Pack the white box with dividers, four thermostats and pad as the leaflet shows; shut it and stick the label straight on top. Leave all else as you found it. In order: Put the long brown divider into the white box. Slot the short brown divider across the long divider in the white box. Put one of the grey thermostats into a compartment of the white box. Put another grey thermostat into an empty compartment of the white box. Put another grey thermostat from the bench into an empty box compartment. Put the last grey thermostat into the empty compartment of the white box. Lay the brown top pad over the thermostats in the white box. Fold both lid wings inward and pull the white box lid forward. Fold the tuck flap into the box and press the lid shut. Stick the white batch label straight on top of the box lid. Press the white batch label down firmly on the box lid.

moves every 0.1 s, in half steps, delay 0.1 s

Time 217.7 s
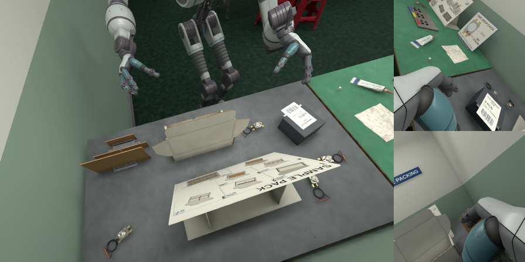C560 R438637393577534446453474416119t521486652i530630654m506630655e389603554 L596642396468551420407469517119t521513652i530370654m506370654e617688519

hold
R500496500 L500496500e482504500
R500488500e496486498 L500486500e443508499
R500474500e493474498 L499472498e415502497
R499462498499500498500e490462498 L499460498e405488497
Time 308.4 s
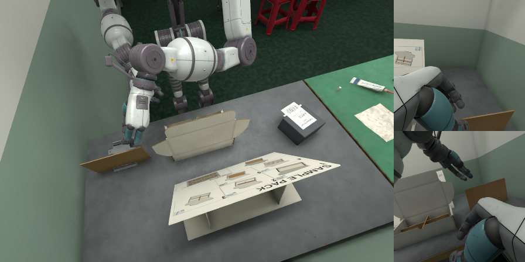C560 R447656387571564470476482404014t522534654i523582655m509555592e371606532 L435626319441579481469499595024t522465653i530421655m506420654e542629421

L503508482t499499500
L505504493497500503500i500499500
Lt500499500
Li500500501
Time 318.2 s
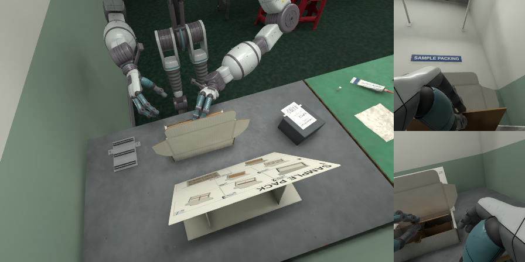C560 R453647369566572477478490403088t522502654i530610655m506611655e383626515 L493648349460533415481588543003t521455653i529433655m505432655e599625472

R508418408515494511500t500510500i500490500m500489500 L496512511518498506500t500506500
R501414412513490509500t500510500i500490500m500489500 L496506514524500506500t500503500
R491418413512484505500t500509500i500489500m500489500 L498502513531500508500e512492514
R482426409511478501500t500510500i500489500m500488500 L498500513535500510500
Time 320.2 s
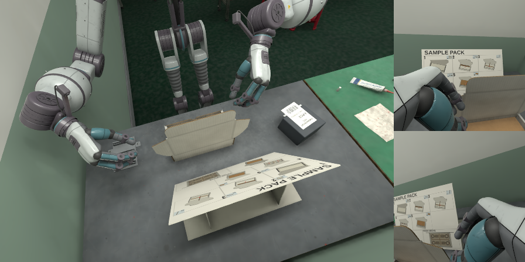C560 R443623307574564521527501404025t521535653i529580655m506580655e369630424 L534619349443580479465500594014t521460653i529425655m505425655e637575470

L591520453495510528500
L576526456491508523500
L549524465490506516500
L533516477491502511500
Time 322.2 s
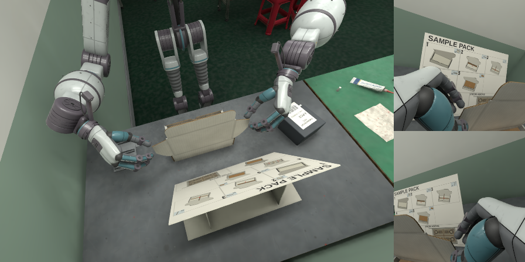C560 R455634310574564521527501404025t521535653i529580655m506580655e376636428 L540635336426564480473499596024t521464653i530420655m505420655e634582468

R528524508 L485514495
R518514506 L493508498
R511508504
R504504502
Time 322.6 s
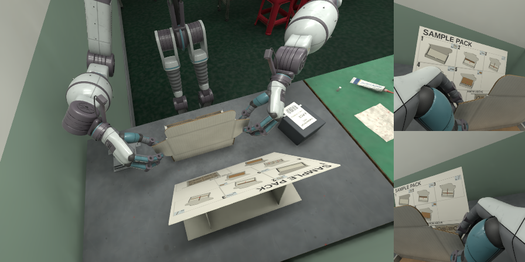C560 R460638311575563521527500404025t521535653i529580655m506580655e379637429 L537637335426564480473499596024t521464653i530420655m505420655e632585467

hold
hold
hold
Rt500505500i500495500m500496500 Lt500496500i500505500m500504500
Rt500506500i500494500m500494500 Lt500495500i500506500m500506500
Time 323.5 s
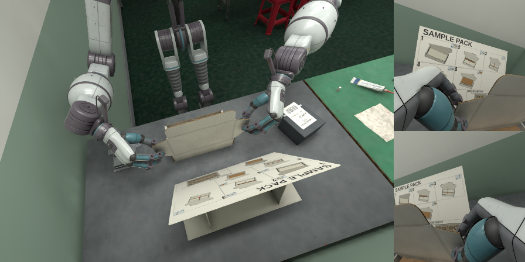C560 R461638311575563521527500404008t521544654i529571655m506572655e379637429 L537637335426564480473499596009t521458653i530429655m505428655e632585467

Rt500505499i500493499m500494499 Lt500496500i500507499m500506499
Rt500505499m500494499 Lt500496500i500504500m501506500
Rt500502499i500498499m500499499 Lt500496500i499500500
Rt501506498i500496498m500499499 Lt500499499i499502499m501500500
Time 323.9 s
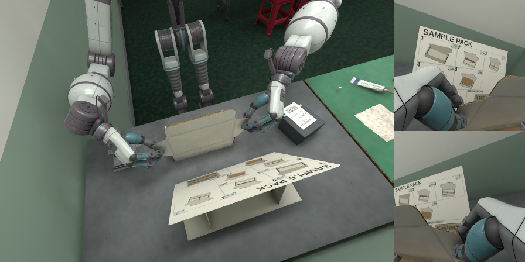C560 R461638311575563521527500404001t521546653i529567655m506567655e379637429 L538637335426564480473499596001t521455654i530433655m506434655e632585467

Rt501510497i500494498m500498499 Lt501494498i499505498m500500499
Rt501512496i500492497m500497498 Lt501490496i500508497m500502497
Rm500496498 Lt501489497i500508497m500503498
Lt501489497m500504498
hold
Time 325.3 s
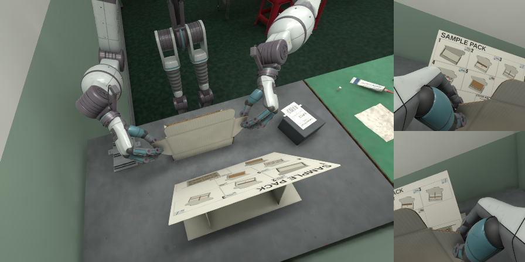C560 R460638313577564496493501400000t521548653i530565654m506569655e390644446 L536637337436564457443498582000t521453653i530435654m506432655e620606478

R504502517500542500500e576526566 L489504512500458500500e430580520
R504500517500542500500e557516559 L488502513500458500500e427576513
R506500519500540500500t503510497m501493497e536508551 L486500512500458500500e420574506
R507498518500540500500e531506545 L484500512499458498500m500507497e413572501
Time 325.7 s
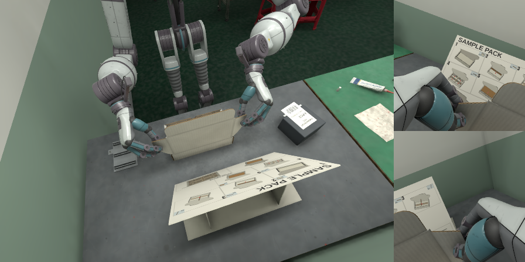C560 R460638316573564474466501406000t520548653i530565654m506570655e400647458 L536637339451565442423499563000t520453653i530435654m506431655e606620482

R509500519500542500500e538506541 L481502511500458500500e408570495
R511500519500542500500e546506537 L481502511500458500500e406566489
R513500518500538500500e554506532 L479502510500460500500
R513500515500536500500e560506527 L480502507502464499500
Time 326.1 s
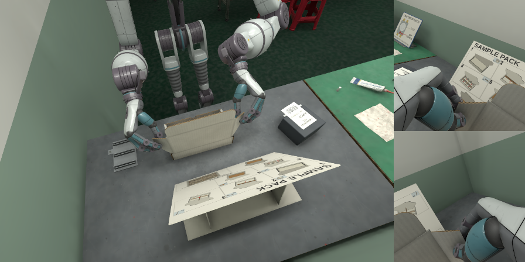C560 R461638319563564455442501419000t520548653i530565654m506570655e408648466 L534637341469564430408499540000t520453653i530435654m505431655e589633480

R512500511500528500500e548504519 L483502504502472499500
R509498508502520499500e532502509 L487502503500480500500
hold
L494502500500496500500
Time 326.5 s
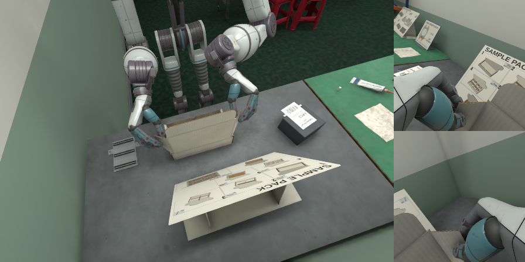C560 R462638320555564447430501428000t520548653i530565654m506570655e415649469 L532637342480565426403499526000t520453653i530435654m505432655e579638478

hold
R503502500
R503502500500500500500
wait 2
R504500505500504500500t504508498i500495499e500500503 L493502501500498500500t503493498i500504499
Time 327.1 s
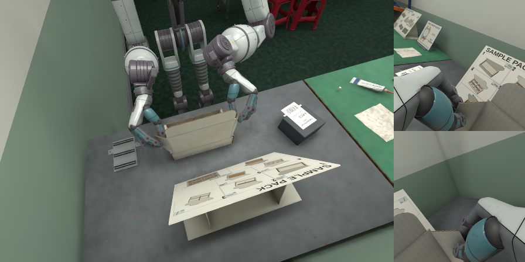C560 R462638320555564447430501428000t521548653i530565654m506570655e415649469 L532637342480565426403499525000t521453653i530435654m505432655e579638478

R505502512500508500500t504507498i500496499m500494497e498498510 L488504505497494500500t503494498m501505497
R507502520497512500500t504506499i500497499e501498523 L479506510497488500500t502495499i500503499m501505498
R509502529495518497500t503505499m500495498e508496533 L473506515494484500500t502496499
R514508538490522495500e515494548 L465510520490482498500
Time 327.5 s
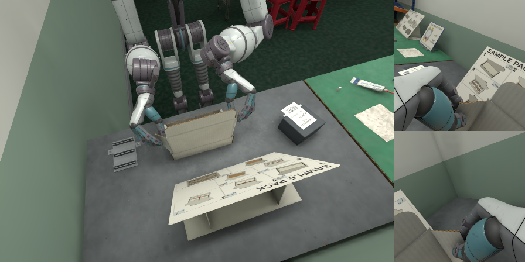C560 R462638322552563443426500433000t522548653i530566655m506569655e415648473 L530637343485564424402500520000t521453653i530434655m506433654e573641478

R520508541486522493500t502504499e517492557 L459512523485482497500t501497499
R524516543482518494500e507490560 L457518524480484496500i500503499m500503499
R523520539478514493500e490488556 L460522524478488496500m500501499
R517528538475506493500m500498499e468484554 L468528525476494494500
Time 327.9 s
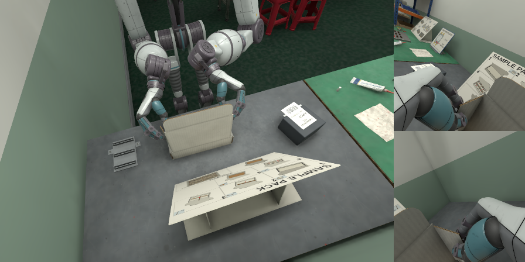C560 R465640330545555430417497445000t522547653i530568655m506566654e416647484 L524639347495555417400503508000t523454653i530432655m506435654e563644483

R509530535474500491500e453482546 L475534527474498494500t499497499
R502538533474498494500t500504499m500501501e442482540 L485542529472502492500t498497499i499507498m500499501
R498542531474496494500e438480530 L489544528474504491500
R497540524476494494500e437484515 L496540522478506493500
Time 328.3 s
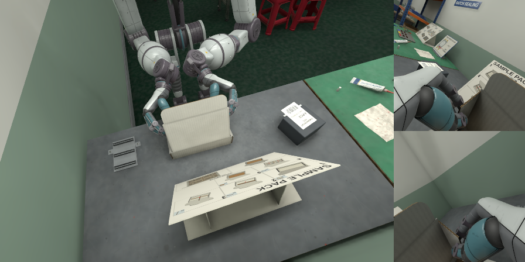C560 R465645336545539420415491448001t524547653i530571656m506566654e406643493 L520645353499539408401509505001t523454653i531430656m506435654e565644491

R496536517480494496500e435486498 L500534516482506494500
R496532511487494498500e443490489 L499530511488506495500
R500518506490496498500e457494484 L500516506492504497500
R501514504
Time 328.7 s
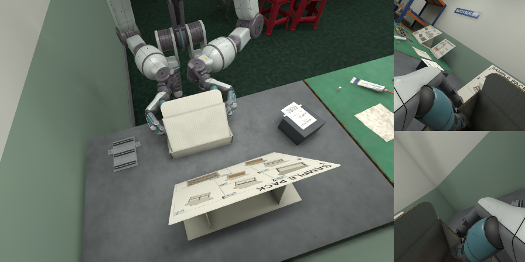C560 R464650338548527417416486447001t524547653i531571656m506566654e396641492 L520649356498528404401514506001t522454653i530431656m506434654e568643494

L498506501
hold
hold
hold
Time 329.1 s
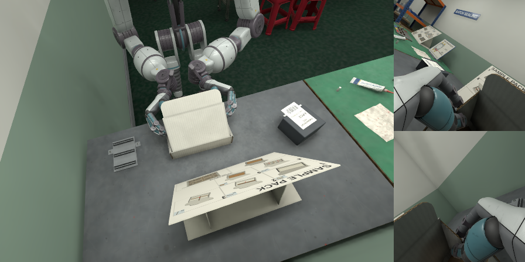C560 R464651339549526417416486447001t524547653i531571656m506566654e395641491 L520651356498527404401514506001t522454653i530431656m506434654e568643494

Rt499510496i499486495m500498498 Lt500498500i500503499
Rt500520493i498480492m500494497 Lt501500500i500501500
Rt502527489i498474489m500492496 Lt500501500i500499500m500499500
Rt502527489
Ri499474489 L497500497499500498500t500502500i500499500m500498500
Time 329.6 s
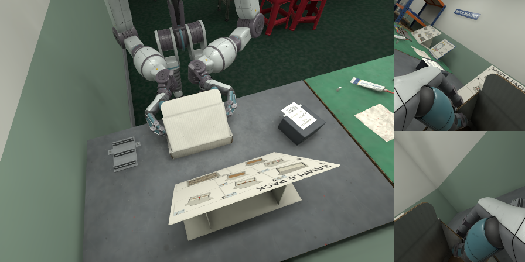C560 R463651339548526416416486447000t523549653i532570656m506565653e395641491 L520651356498527404401514506003t522455653i530429656m506434654e568643495

Li500500499m500498500
Lt500505500i500496499m500494500
Ri503477490 Lt500508500i500489499m500490500
L499500498t499511500i499487498m500488500
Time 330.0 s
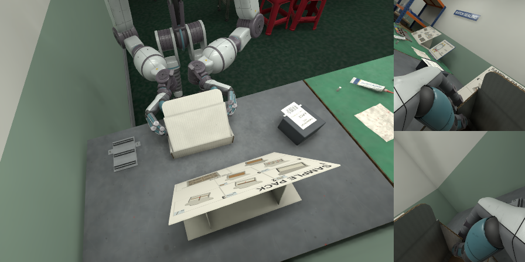C560 R464651339548526416416486447000t523549653i525568655m505564653e395641491 L520651356498527404401514506010t522458653i530425656m506430654e568643494

Lt499512500i499487497m500488500
Rt501526488 Lt500512500i500491499m500488500
Lt500512500i500493500m500488500
Lt500512500i500493501m500488500
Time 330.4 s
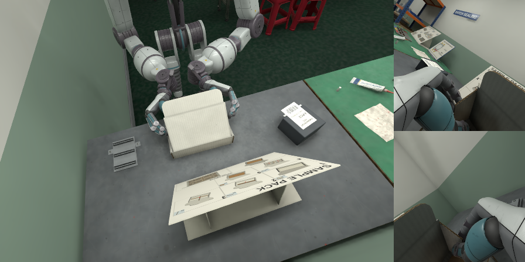C560 R464651339549526416416486447000t523549653i525568655m505565653e395641491 L520651356498527404401514506039t521472653i530410654m506414654e568643494

Rt500526489i504477490 Lt500512500i500492501m500489500
Lt500510500i500491501m500490501
Lt500506500i500494500m500493500
Lt500501500
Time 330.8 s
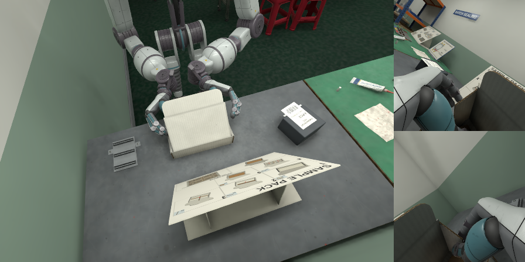C560 R464651339548526416416486447000t523549653i526568655m505565653e395641491 L520651356498527404401515506064t521485653i530401655m506401655e568643494

Rt499526489i503476490 Lm500499500
L500500503
L498500510
L494498524
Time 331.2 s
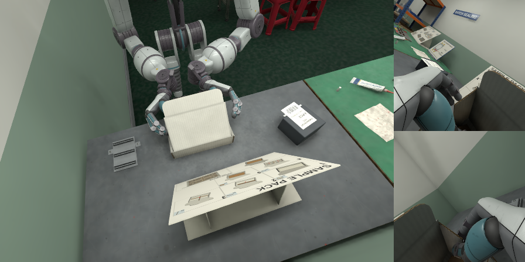C560 R464651339549526417416486447000t523549653i527568655m505564653e395641491 L520651356498527404401515506066t521485653i530399654m506399655e568643495

Rt497526489 L492496539
L492496555
L497496564
L504488565500502500500e529482549
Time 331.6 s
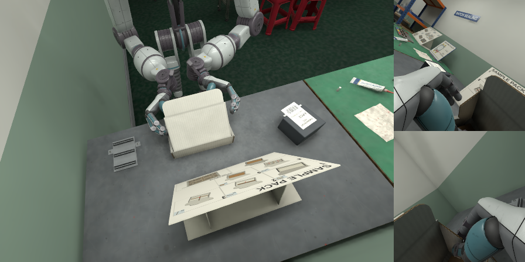C560 R464651339549526417416486447000t523549653i527568655m505564653e395641491 L518650365498527404401514506066t521485653i530399654m506399655e568642503

L510478563499506498500
L510462552500512497500
L503444540500518494500
L491422523502524490500e567466511
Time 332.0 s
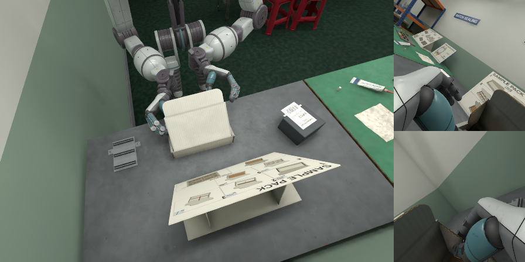C560 R464651339549526417416486447000t523548653i527567655m505564653e395641491 L519644376493528404402516512066t521485653i530399654m506399655e578636511

Rt496526489 L477408510504530486500e567468492
L467400492504532483500e557474472
L458402479506532482500e540486455
L453408461507532481500e526494432
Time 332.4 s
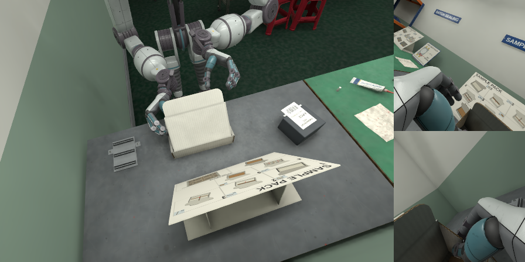C560 R464651339549526417416486447000t523548653i527567655m506564653e395641491 L514626378477532408408524532066t521485653i530399654m506399655e589631506

L449420444511530480500e516504412
Rt495526489i501477489 L448434428514530480500e508504390
L449452417518530481500e506500376
L454474407518530484500e514490372
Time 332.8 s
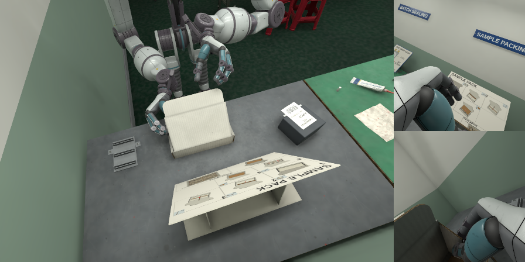C560 R464652339549526417416486447000t524548653i531567655m506564653e395641491 L503611367464544418421533552066t521485653i530399654m506399655e591632486

Rt492527488i497480491m501495498 L457492402519532489500e520476374
L466512408519530491500e526468393
L474524424517528496500e526466417
Ri493482492m500497498 L481534450513522497500
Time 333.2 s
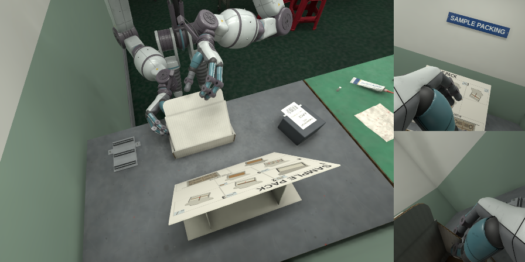C560 R464651339549526417416487447000t525547653i536566655m506562653e395641491 L495611351453555431435531569066t521485653i530399654m506399655e593628468

L488536476510516499500
L489534499506508500500
Ri498478490 L492532518503504500500
L491532526
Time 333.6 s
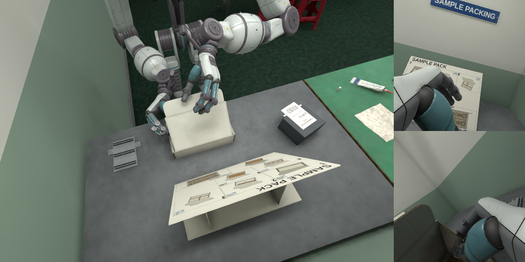C560 R464651339549526417416487447000t522548653i529567655m506564653e395641491 L491618346446560441444527578065t521485653i530399654m506399655e596626464

L493530525e499506527
Ri493482491 L494534521t498503500e498506525
L497540515t497505500e497506524
L498544510t495507500e494508524
